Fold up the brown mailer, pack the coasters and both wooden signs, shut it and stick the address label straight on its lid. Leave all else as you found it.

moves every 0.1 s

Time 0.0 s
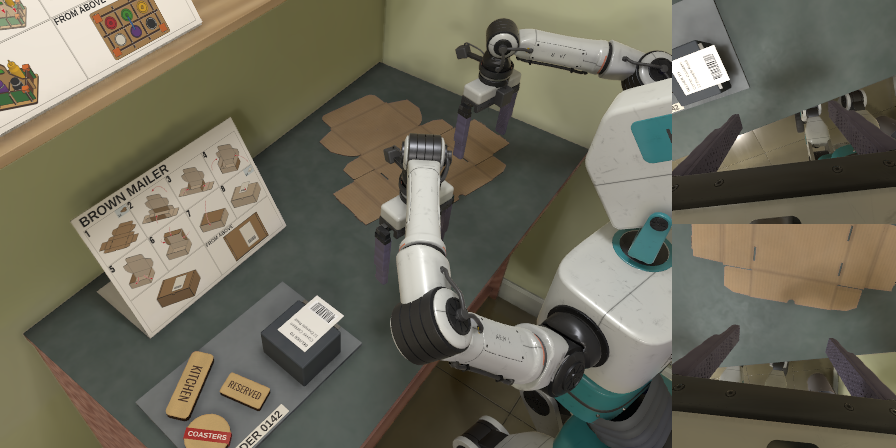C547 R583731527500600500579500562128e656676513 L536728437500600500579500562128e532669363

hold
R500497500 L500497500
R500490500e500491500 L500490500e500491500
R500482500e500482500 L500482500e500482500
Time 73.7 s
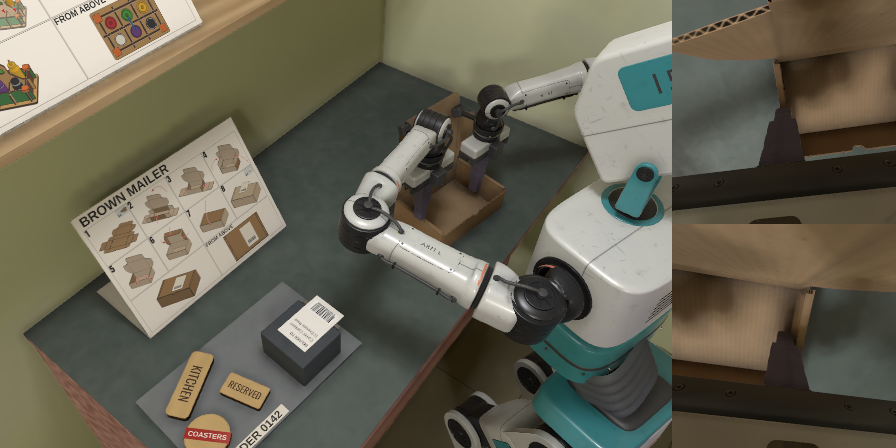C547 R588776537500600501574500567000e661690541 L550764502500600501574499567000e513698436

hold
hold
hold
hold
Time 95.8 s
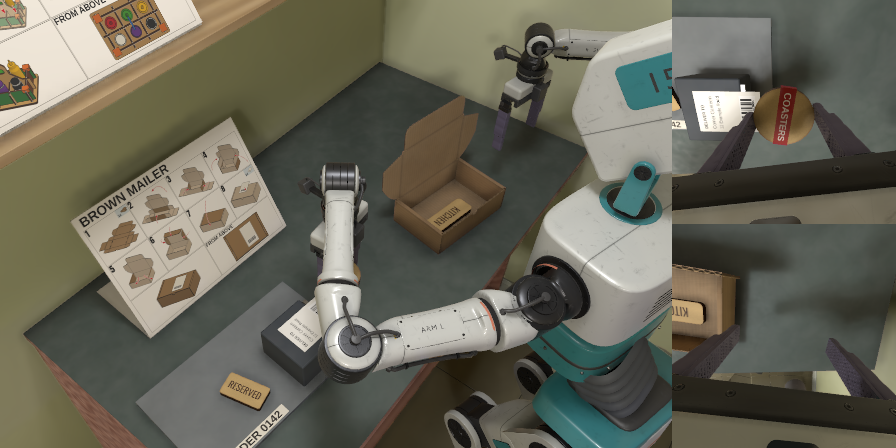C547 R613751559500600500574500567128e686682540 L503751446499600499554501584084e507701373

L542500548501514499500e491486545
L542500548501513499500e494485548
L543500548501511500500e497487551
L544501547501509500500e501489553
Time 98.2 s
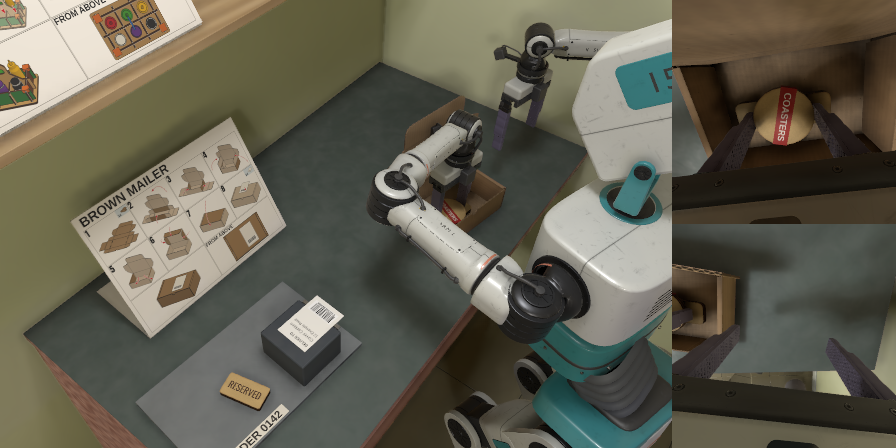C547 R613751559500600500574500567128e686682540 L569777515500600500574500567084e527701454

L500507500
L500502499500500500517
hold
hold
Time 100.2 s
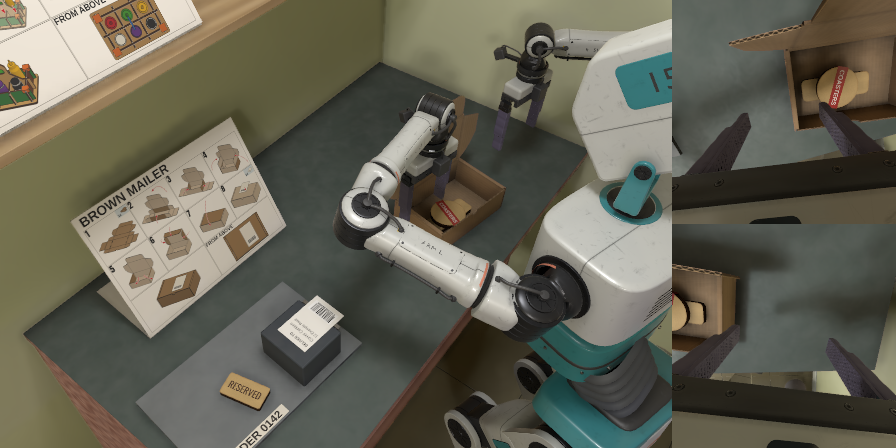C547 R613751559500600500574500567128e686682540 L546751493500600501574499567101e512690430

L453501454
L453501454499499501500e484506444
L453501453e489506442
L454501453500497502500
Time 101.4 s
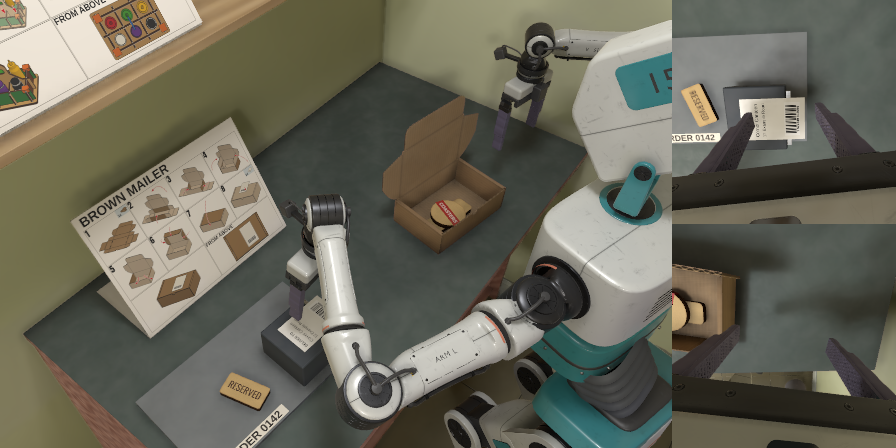C547 R613751559500600500574501567128e686682540 L486751430488599508557501582090e513707358

L455500452503492504493
L455500452503492505500
L455500452502492505500e516511482
L455502452502492505500e513511486
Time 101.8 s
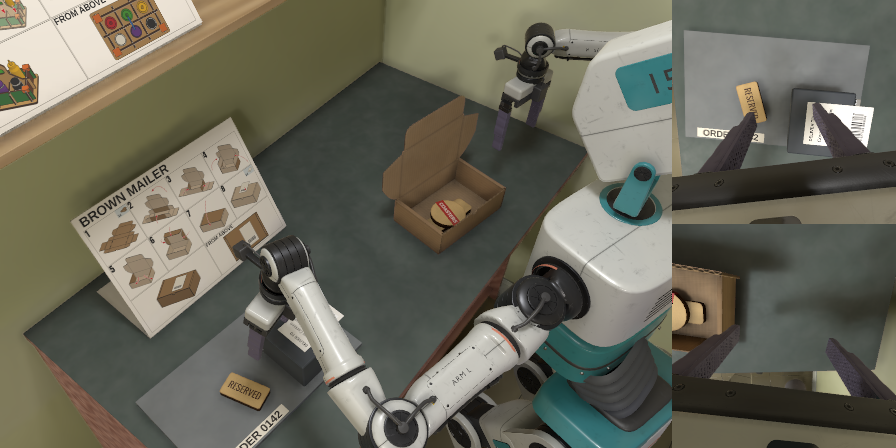C547 R613751559500600500574500567128e686683540 L469751411482598510548500588083e522711346

L458506456502493505497e511509489
L471524470501495503500
L485540486500497502500
L494530495
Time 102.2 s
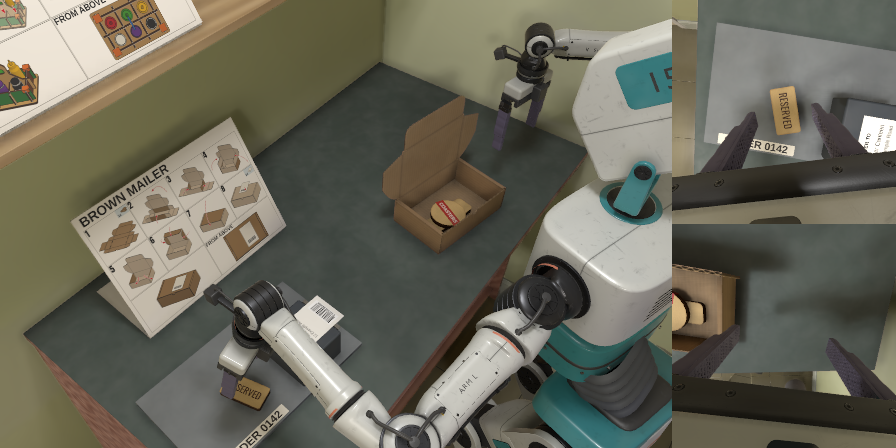C547 R613751559500600500574500567128e686682540 L456763396477597510541500591080e526714342

hold
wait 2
L500500501
hold
L500500501
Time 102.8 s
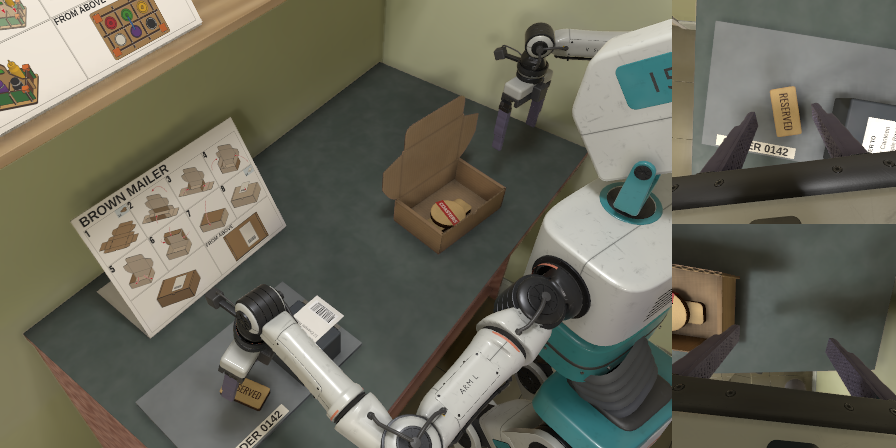C547 R613751559500600500574500567128e686682540 L456763397476597510541500591080e527714341

hold
L500500501
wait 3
L500515501
L500529501
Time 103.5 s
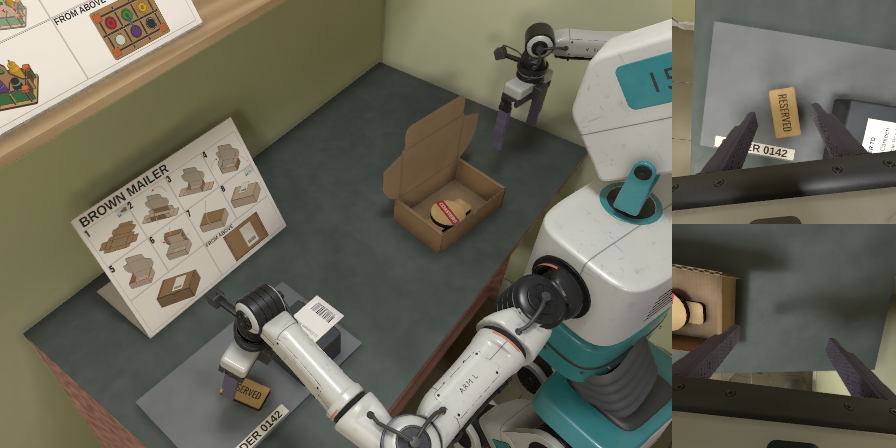C547 R613751559500600500574500567128e686682540 L456766397476597510541500591080e527714341

L500531500e504505497
L500525501e503505498
L500518501e502500498
L501513500e502500498
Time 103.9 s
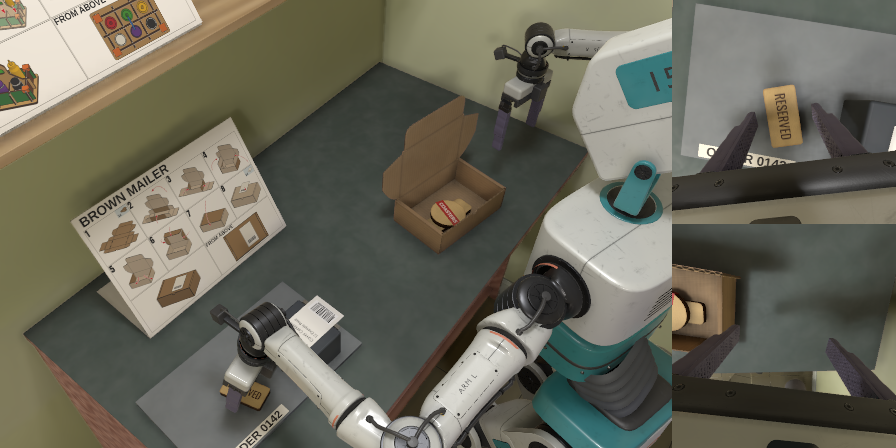C547 R613751559500600500574500567128e686682540 L456777397476597510541500591080e528715340

L501506500e501501499
hold
hold
L500500500501500500460
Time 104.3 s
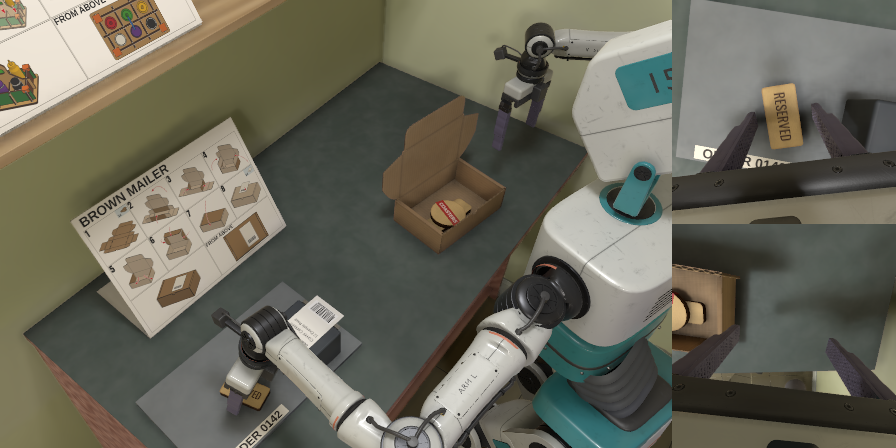C547 R613751559500600500574500567128e686682540 L456779397476597510541500591080e528715340

L500500500501500500460
L500500500500500500460
hold
L500500500500500500470
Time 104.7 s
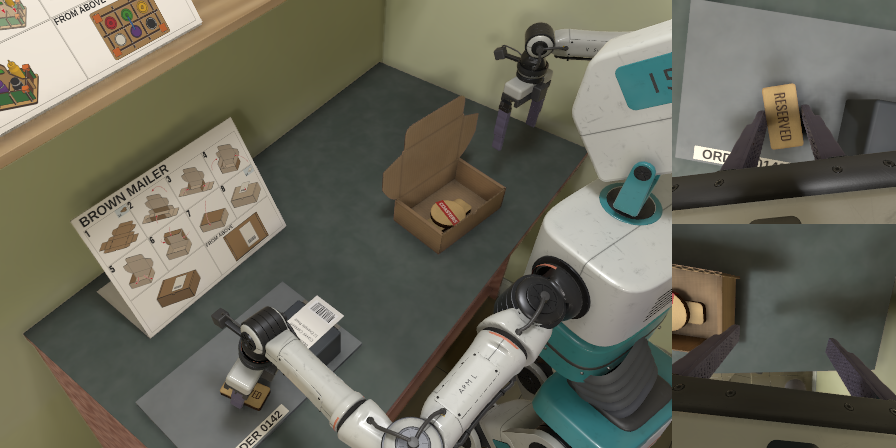C547 R613751559500600500574500567128e686682540 L456779397476597511541500591047e528715340

hold
hold
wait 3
L500477500
L500454500
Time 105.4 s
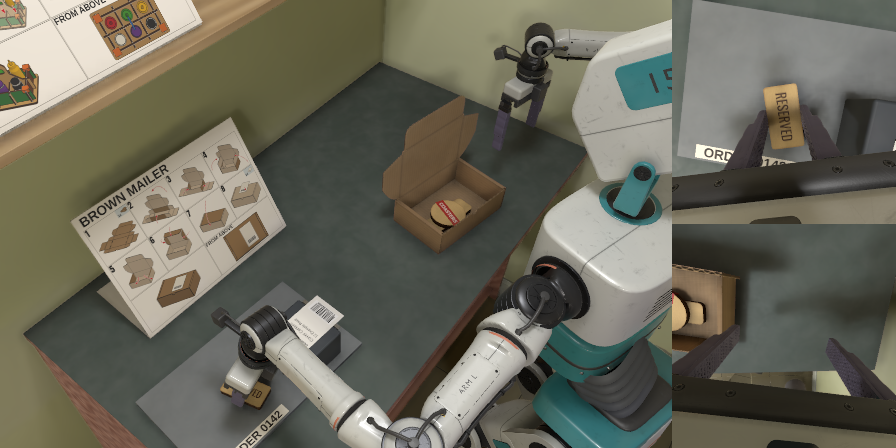C547 R613751559500600500574500567128e686682540 L456775397476596511541500591047e528715340

L502446503
L506449508499501500500
L519461521499504500500e491498509
L532475534500506500500e492499508
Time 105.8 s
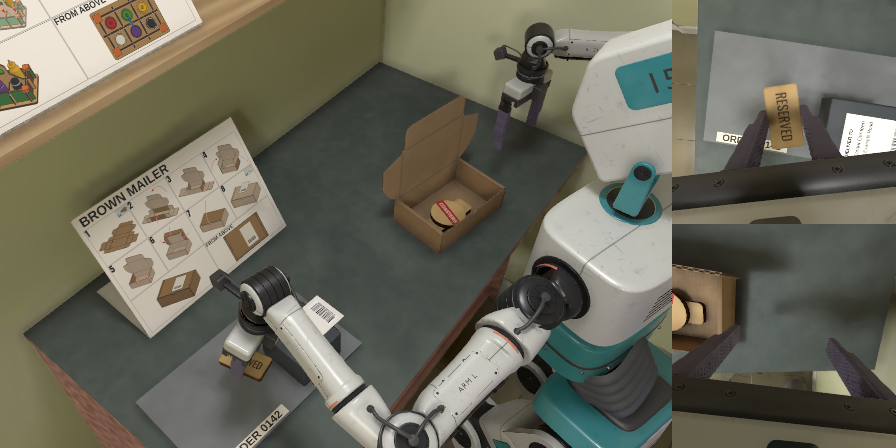C547 R613751559500600500574500567128e686682540 L460754402476596511544500590047e525714343

L539488542500507500500e493497507
L543498545500507499500e490494511
L544501547500507499500e488493513
L544501547500508499500
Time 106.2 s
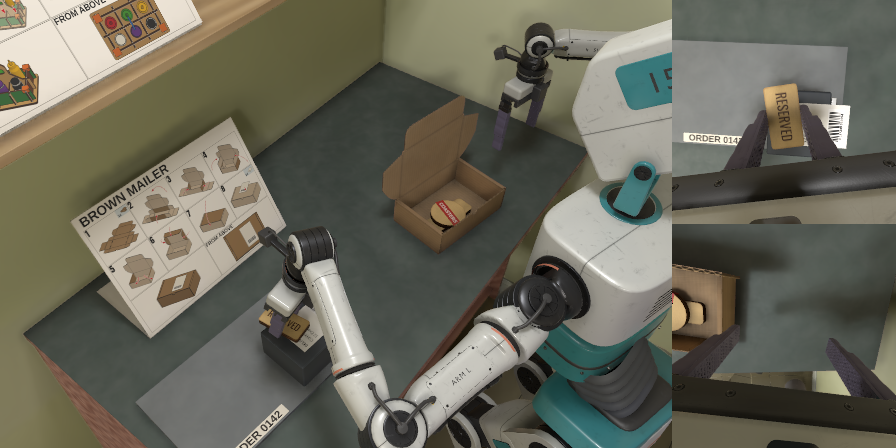C547 R613751559500600500574500567128e686682540 L478751421477596513552501585047e521711347

L544501547501508499500
L544501548501508499500
L544500547501508499500
L543500547500508499500
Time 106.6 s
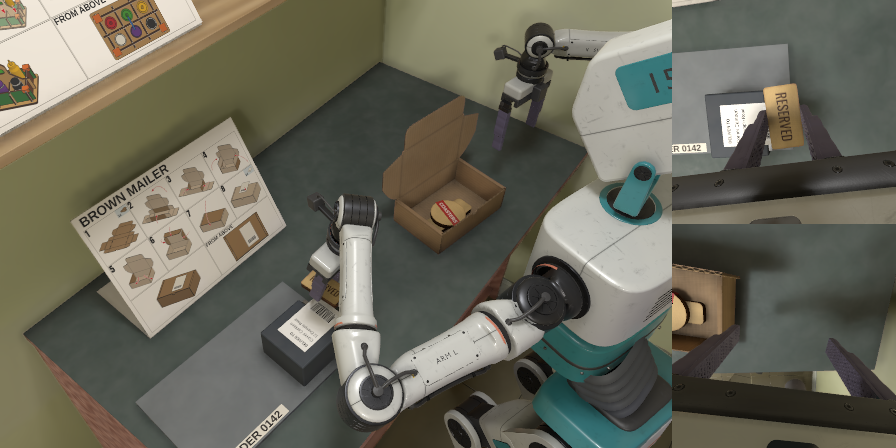C547 R613751559500600500574500567128e686682540 L495751439479596515561501579047e513706359

L543500547500508499500e481481542
L544500547501508499500
L544500546501507500500
L544500546501506500500
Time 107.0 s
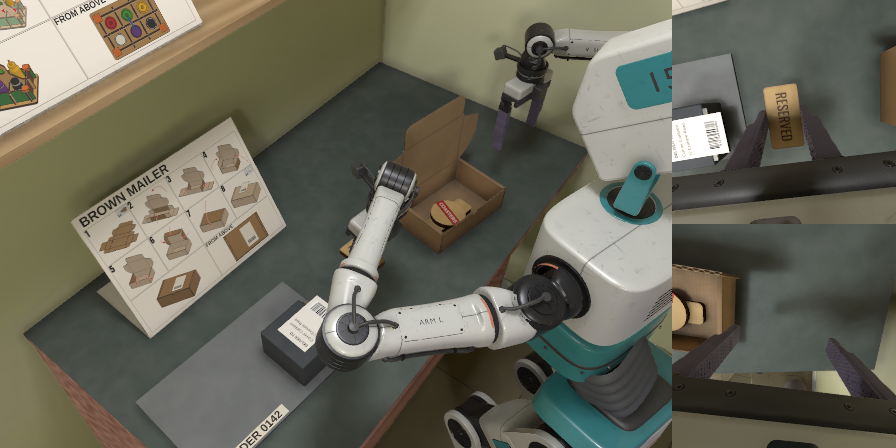C547 R613751559500600500574500567128e686682540 L517751463481597518571501571047e505698381

L543499546501505499500e496483558
L544499545501503499500e502481560
L544499544e508483562
L545499544500501500500e513487563
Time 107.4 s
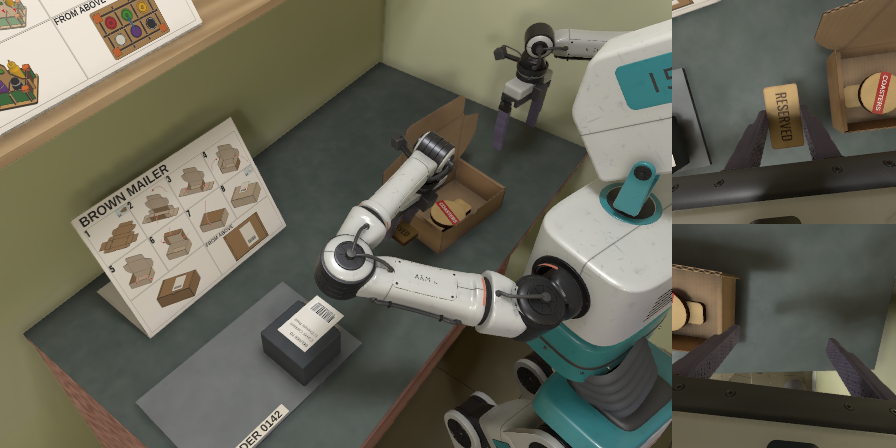C547 R613751559500600500574500567128e686682540 L536750483482597519574501568047e505690408

L545499544e519489562
L545499544501501499500e524491558
L545499544e528494554
L544501544e532496551
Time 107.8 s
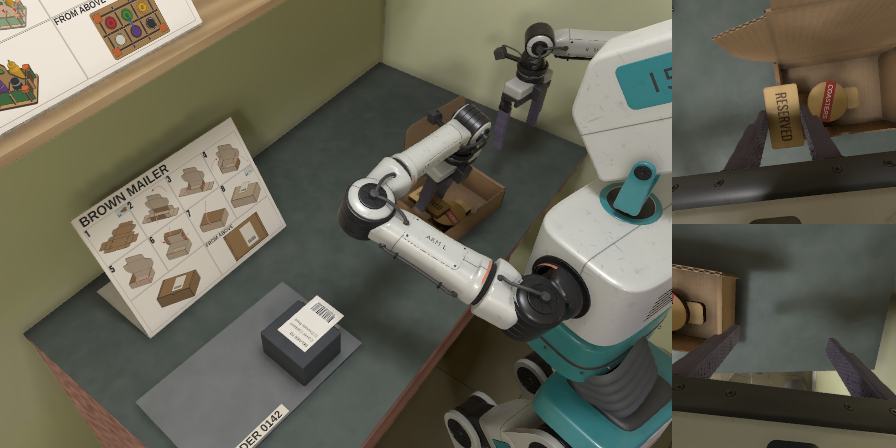C547 R613751559500600500574500567128e686682540 L556750502483597518574501567047e516686435

L539509539
L532516532
L518512518
L504504506
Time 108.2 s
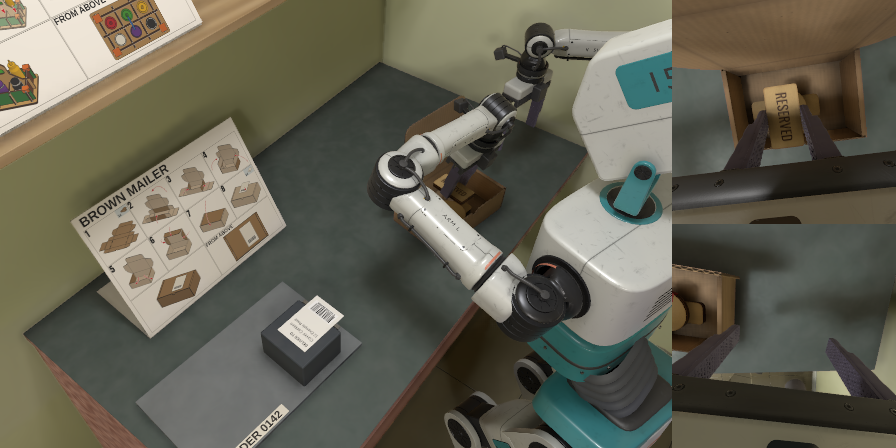C547 R613751559500600500574500567128e686682540 L569755515483597518574501567047e527687451

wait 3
L500500500
hold
L500500499
hold
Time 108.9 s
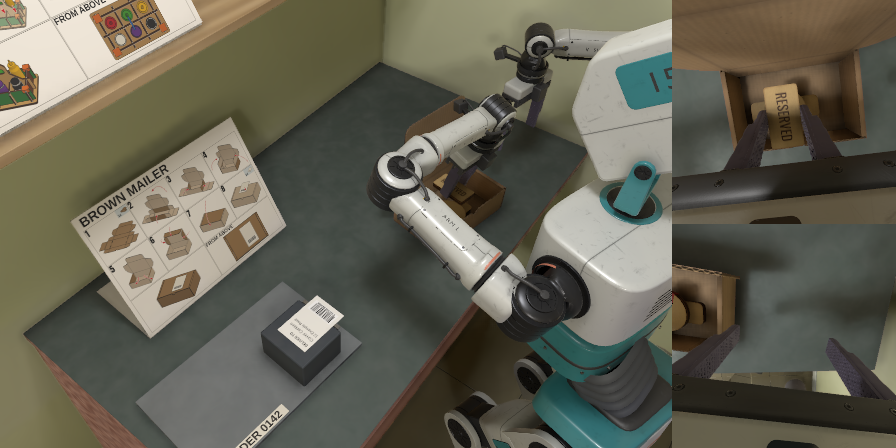C547 R613751559500600500574500567128e686682540 L569755515483597519574500567047e527688450

hold
hold
L500518500
L500535500
L500539500
